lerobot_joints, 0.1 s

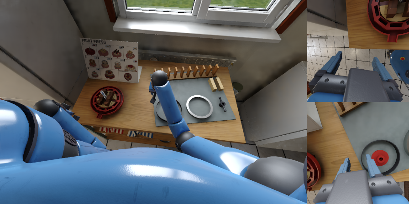R joints -33 19 104 -6 -110 32, 506 35 140, 25 4 -97, -2 -100 -5, 50. L joints 55 -3 137 0 -110 -70, 287 512 168, 23 33 -92, -21 -90 -38, 94. Torso joints 658. Base. Camera 95 8 785, 47 6 -88, 12 -99 0
{"right_j1.pos": -33.0, "right_j2.pos": 19.4, "right_j3.pos": 104.0, "right_j4.pos": -6.1, "right_j5.pos": -109.6, "right_j6.pos": 31.7, "right_grip.pos": 53, "left_j1.pos": 55.1, "left_j2.pos": -3.1, "left_j3.pos": 137.2, "left_j4.pos": 0.0, "left_j5.pos": -110.3, "left_j6.pos": -70.1, "left_grip.pos": 100, "t1.pos": 658.0, "forward.pos": 0.0, "left.pos": 0.0, "turn_left.pos": 0.0}

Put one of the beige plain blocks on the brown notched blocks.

{"right_j1.pos": -26.2, "right_j2.pos": 18.3, "right_j3.pos": 104.0, "right_j4.pos": -4.1, "right_j5.pos": -108.6, "right_j6.pos": 23.8, "right_grip.pos": 53, "left_j1.pos": 55.0, "left_j2.pos": -3.1, "left_j3.pos": 137.2, "left_j4.pos": -0.1, "left_j5.pos": -110.3, "left_j6.pos": -70.0, "left_grip.pos": 100, "t1.pos": 658.0, "forward.pos": 0.0, "left.pos": 0.0, "turn_left.pos": 0.0}
